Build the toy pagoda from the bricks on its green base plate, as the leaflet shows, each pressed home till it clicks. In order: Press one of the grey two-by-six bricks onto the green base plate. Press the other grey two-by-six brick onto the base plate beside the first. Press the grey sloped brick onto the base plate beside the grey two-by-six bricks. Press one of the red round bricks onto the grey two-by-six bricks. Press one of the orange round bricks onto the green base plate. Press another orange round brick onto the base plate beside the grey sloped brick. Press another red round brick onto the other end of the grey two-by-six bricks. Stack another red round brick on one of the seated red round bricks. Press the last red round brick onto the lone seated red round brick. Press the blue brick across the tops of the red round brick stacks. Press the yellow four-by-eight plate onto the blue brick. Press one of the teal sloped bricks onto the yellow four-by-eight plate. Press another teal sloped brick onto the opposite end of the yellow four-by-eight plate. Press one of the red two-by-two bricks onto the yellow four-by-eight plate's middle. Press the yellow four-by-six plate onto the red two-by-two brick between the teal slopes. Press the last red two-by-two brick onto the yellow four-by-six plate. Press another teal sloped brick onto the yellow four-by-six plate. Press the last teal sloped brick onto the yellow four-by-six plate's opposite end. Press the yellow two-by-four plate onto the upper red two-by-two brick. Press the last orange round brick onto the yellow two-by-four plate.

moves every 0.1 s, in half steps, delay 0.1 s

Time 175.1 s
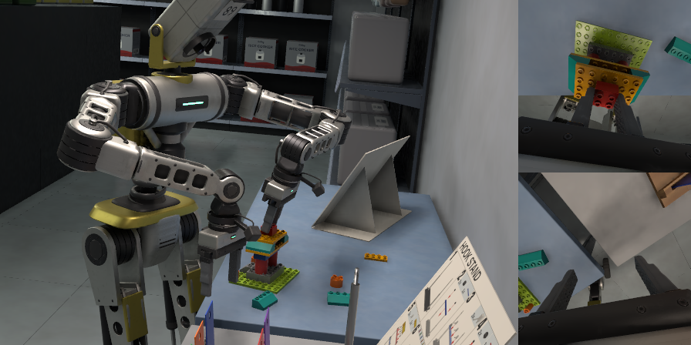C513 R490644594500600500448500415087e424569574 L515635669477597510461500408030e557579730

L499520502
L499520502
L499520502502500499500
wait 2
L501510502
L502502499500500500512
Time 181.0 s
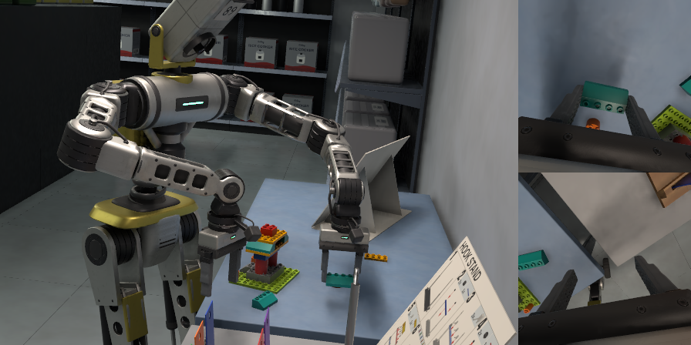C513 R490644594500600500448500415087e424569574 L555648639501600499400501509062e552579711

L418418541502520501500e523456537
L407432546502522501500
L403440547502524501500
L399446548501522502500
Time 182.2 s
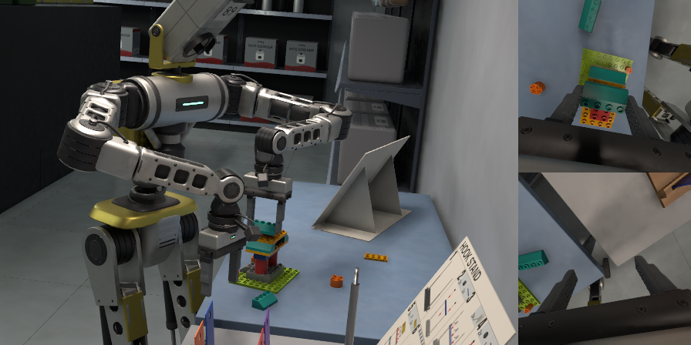C513 R490644594500600500448500415087e424569574 L512634660500600500408500539062e556574718

hold
hold
L502500499
hold
L500500500
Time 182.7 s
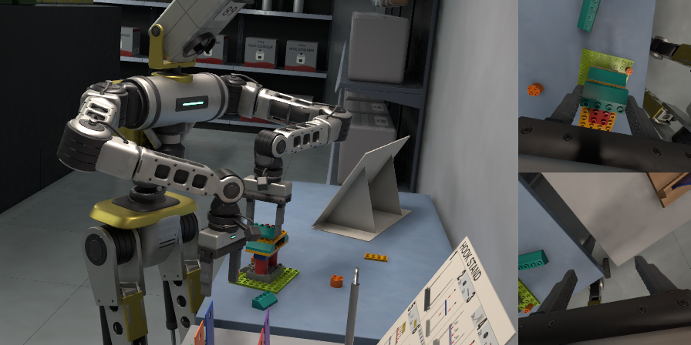C513 R490644594500600500448500415087e424569574 L512634660500600500408500539062e556574718

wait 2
L501502502499502498500
L501504504
L501506504
L501508502
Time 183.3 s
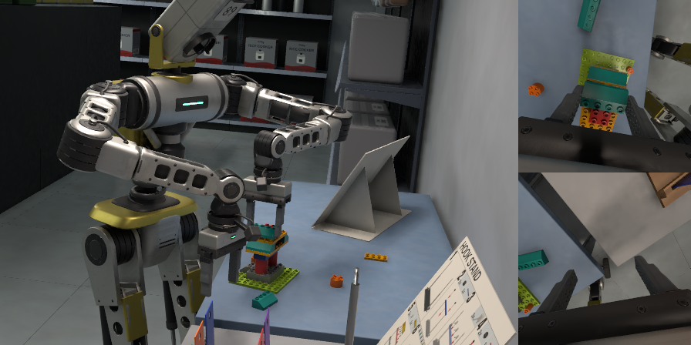C513 R490644594500600500448500415087e424569574 L513635661501600500408501540062e556574719

L501514502
L501518502
L501526502501500502500
L499530504
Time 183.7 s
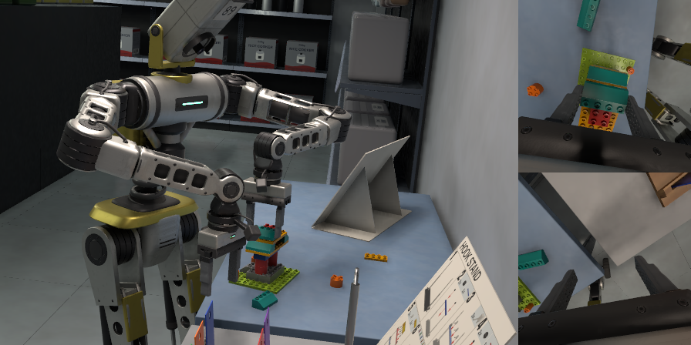C513 R490644594500600500448500415087e424569574 L513636661501600499408501540062e555575719

L499530504502500501500
L499534504
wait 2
L501518502
L502504499500500500512
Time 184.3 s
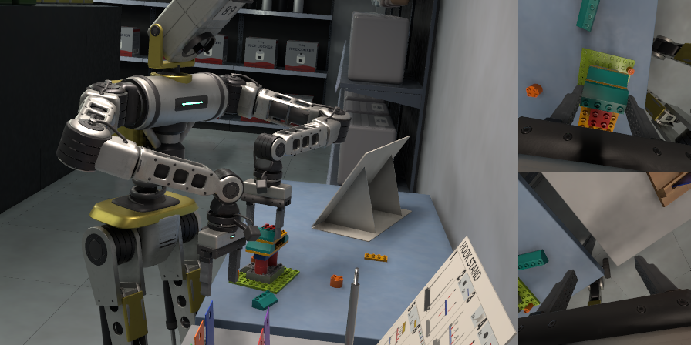C513 R490644594500600500448500415087e424569574 L513637661501600499408501540062e555575719

L502502499
L500498500
hold
hold
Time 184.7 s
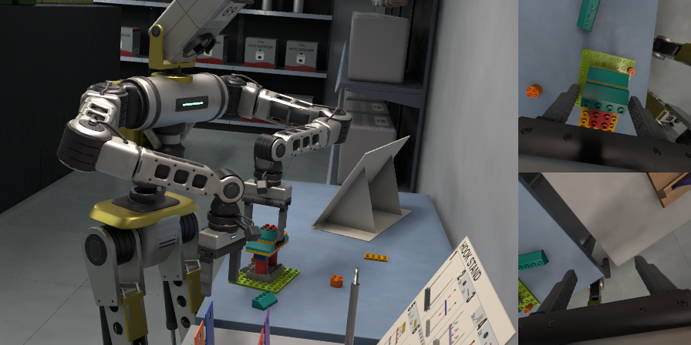C513 R490644594500600500448500415087e424569574 L513637661501600499408501540074e556576719

hold
R513506519 L500470500
R529510540 L505442503500502500481
R548516562 L528438519500510500500
R561520579 L556450539500520500500
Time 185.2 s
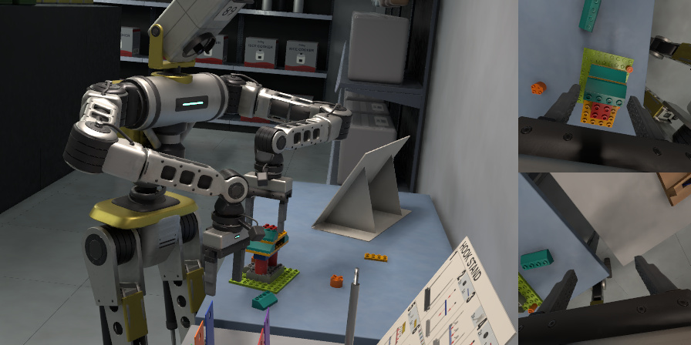C513 R494646600500600500448500415087e432571575 L514629662501600499409501541055e557570722

R565522588 L579478555500532500500e512474592
R565522588 L592508564500538500500e507484610
R556520578 L594528566500542500500
R549516566 L592536564502546499500
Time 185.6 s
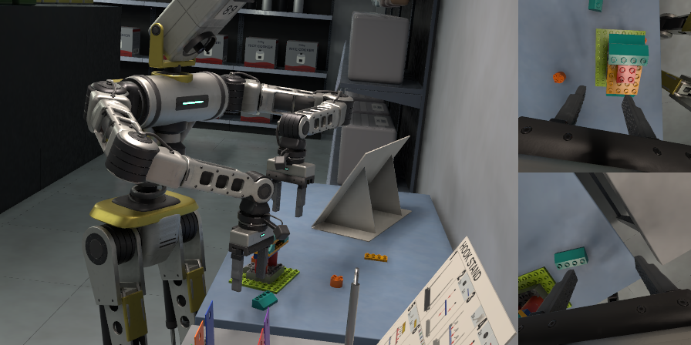C513 R507650617500600500448500415087e447575581 L529625672501600499419501559055e559567739

R535510546 L590538563502550499500
R523508531 L587540561502552499500
R510504516 L587540559500552500500
L587540561500552500500
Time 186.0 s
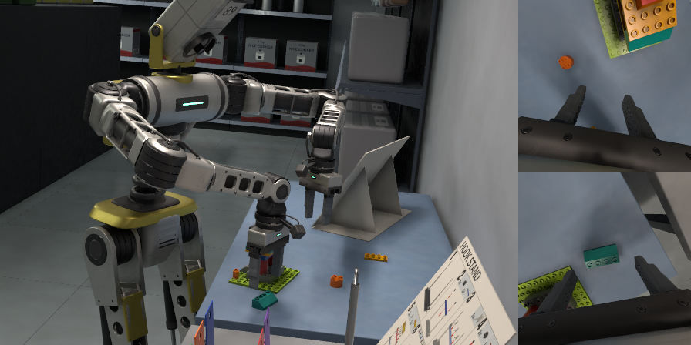C513 R515653628499600500448500415087e458579587 L549633686500600499446501584055e556568758

L589540561500552500500
L589542561502550499500
L590542563501548498500
L590542563499546498500
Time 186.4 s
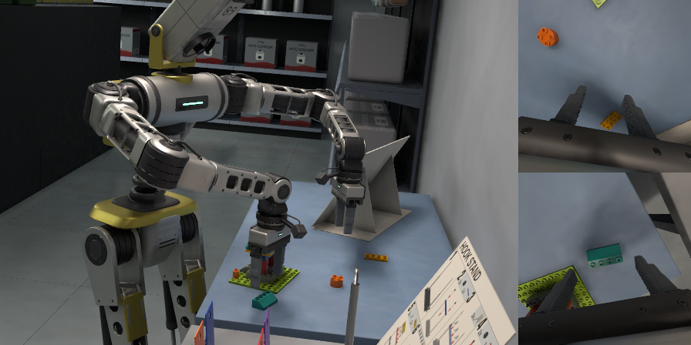C513 R515653628500600500448500415087e459579588 L571644701500600500485500599055e551570769

L591540562500542500500e496502507
L588540559500536500500e501506496
L568530546499524498500e501506496
R500502500 L544520532499514498500
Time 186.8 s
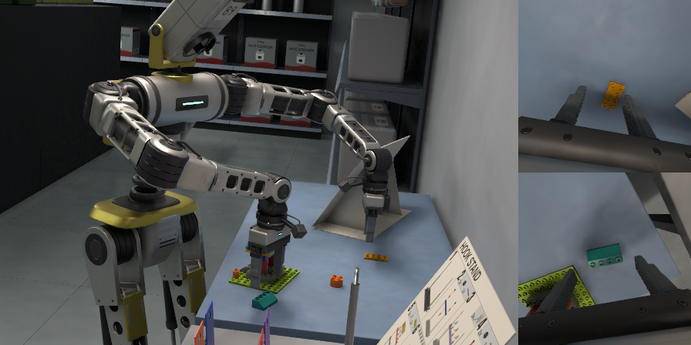C513 R515653628500600500448500415087e459579588 L590652715499600500513500599055e551571769

L521510515501508498500
hold
L501500498
hold
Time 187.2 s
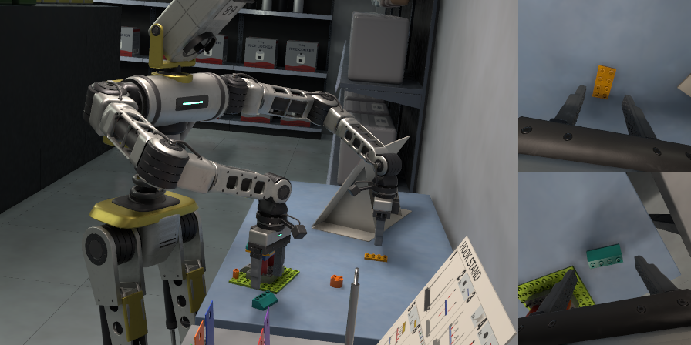C513 R515653628500600500448500415087e459579588 L594654718500600500518500598055e551571769

R500502500
R500520500
R500540500
R500548500
